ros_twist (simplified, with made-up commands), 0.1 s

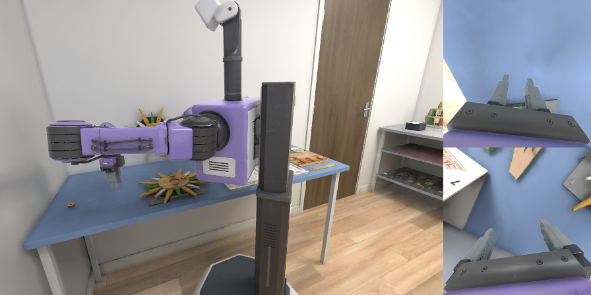R 400 -319 77, 0 0 -100, 4 100 0, 94. L 520 138 68, 0 -1 -100, 42 -91 1, 35. Base. Camera -176 722 455, 34 -89 -29, -94 -35 -2

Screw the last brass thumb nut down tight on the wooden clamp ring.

right_twist: {linear: {x: 0.000, y: 0.000, z: 0.000}, angular: {x: 0.00, y: 0.00, z: 0.00}}
right_gripper: {position: 0.094}
left_twist: {linear: {x: 0.098, y: 0.090, z: -0.001}, angular: {x: -0.03, y: 0.04, z: 0.69}}
left_gripper: {position: 0.035}
cmd_vel: {linear: {x: 0.000, y: 0.000}, angular: {z: 0.00}}
